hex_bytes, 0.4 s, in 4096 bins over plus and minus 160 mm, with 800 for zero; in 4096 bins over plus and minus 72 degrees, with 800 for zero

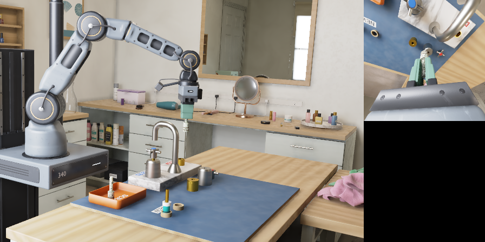R 27 210 1502, 0 100 0, -15 0 99, 9. Base. Camera 470, 1 15 99, 100 -5 0

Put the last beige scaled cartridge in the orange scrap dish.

B8D571985800800800FFF800800800
